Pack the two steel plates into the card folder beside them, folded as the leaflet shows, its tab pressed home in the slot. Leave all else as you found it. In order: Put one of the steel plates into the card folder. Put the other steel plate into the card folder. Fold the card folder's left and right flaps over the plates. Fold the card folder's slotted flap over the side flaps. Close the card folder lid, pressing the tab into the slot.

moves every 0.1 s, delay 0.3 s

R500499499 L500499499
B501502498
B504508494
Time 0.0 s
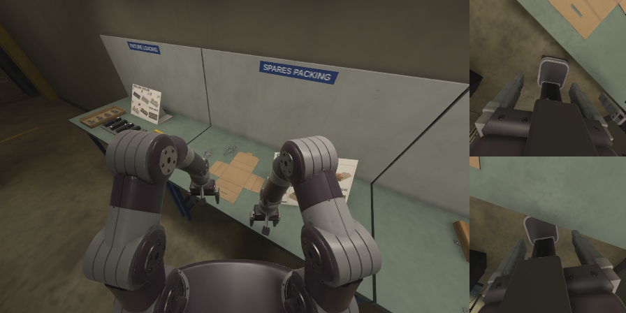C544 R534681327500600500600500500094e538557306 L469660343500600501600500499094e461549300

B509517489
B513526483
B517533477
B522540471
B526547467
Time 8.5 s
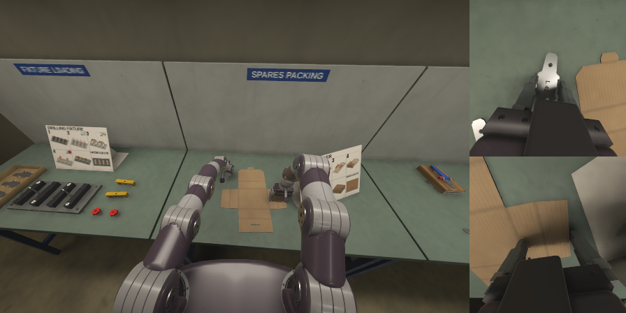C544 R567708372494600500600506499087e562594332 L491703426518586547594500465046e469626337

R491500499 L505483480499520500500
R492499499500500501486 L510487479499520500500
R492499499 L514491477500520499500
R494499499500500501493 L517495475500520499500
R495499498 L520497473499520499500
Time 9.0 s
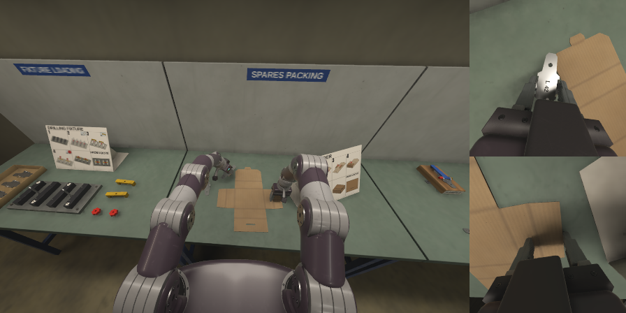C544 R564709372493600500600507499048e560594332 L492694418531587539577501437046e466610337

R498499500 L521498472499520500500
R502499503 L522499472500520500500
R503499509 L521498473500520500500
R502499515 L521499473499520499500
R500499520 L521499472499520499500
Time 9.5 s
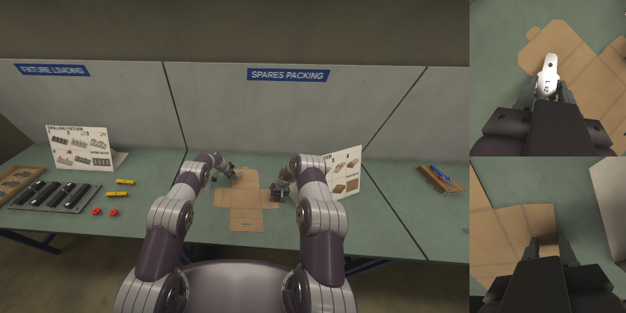C544 R562709373492600500600508499040e559594332 L502693406543587526551500414046e467604335

R499499522 L521499472500520500500
R499499522 L519498473500520500500
R499501516 L518499476499518500500
R500499510 L514499481500514499500
L510499486500510499500
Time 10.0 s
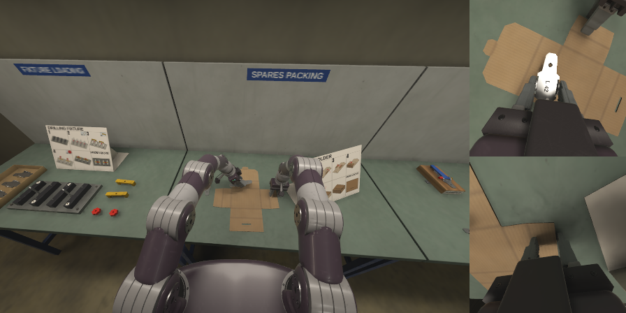C544 R563709382492600499600508499040e559599334 L513693392549587509518500402046e471602333

L505499491
R499499499 L501498496500502500500
hold
hold
hold
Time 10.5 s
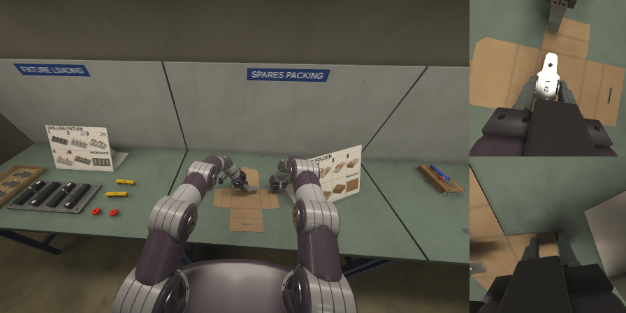C544 R563709385492600500600508499040e559603335 L519693385550587500499500400046e474602331

L500502499500501500500
L500507499
L501515500500502500500
L501520501500503500500
L501521501
L500516501501501499500
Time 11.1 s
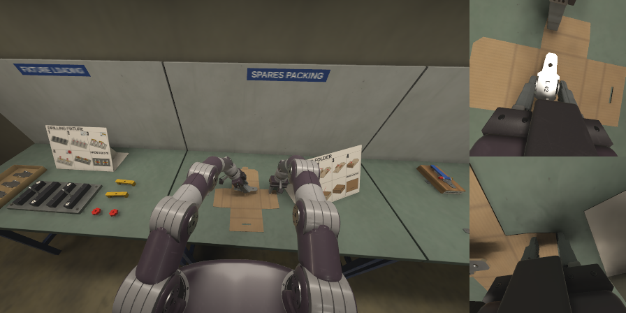C544 R563709385492600500600508499040e559603335 L519695385550587499498500400046e474604332

L500511499
L499507498500500500513
L499503499
hold
hold
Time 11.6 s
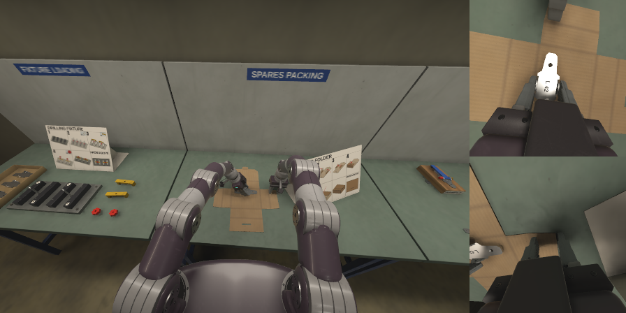C545 R563709385492600500600508499040e559603335 L520704386550586497495500400046e475614333

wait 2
L499498498
L496493498
L492487499
L483477501500497501500
L476470502499494501500
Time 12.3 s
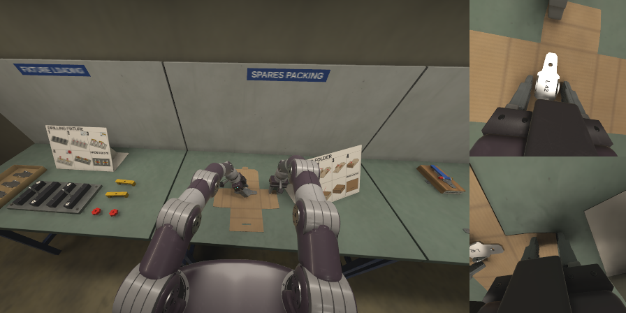C544 R563709385492600500600508499040e559603335 L519705386550587497495499400059e475615333

L472474503498489502500
L470483503496484504503
L472491504495482505500
L474495504496481505500
L477498504496481505500
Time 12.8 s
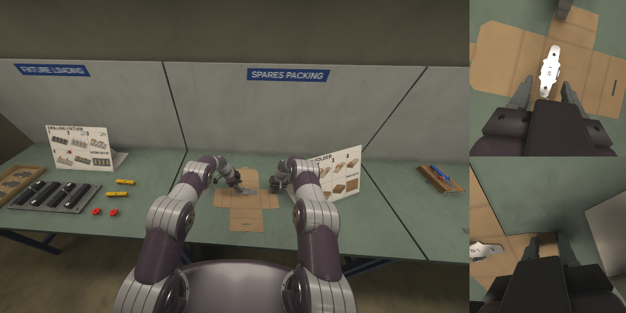C544 R563709385492600500600508499040e559603336 L509694387548588501507498400059e470603333

L477498504496480505500
L476499503496481504500
L476498503496481504503
L476499503496481505500
L476498504496481505500
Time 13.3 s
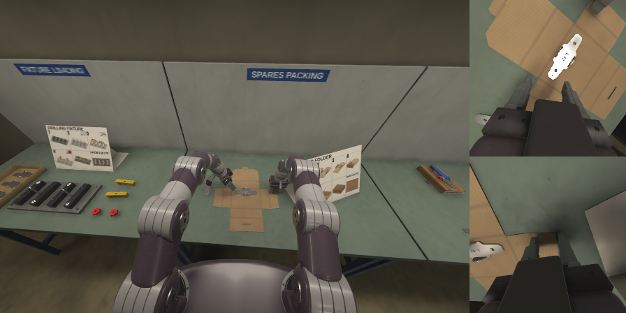C544 R563709385492600500600508499040e559603335 L497692389540591509537493408062e466596332

L476498504496481505500
L476499503496481505500
L476499503496481505500
L476498502496481505503
L477498502496481504500
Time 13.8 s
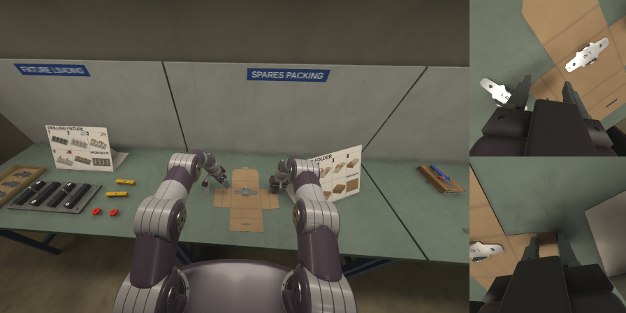C544 R563709385492600500600508499040e559603335 L484692392528595514570490429065e462592331

L477498503496481504500
L476499502496481505500
L476499502496481505500
L476498502496481505500
L477498502496482505503
